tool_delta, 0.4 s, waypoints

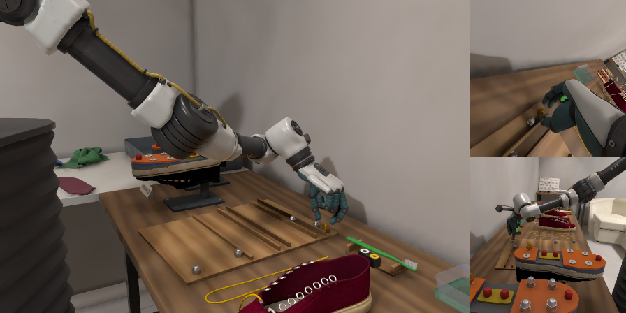R 221 370 894, 0 100 0, 89 0 -47, 22, tips 15 29 125, 23 65 125, 6 66 125, -10 40 66, -21 39 59. Base. Camera 418, 0 24 97, 100 1 0

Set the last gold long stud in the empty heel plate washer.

R499500523500500491500t500499500i500499500m500500500r500500499l499500500 B500500500
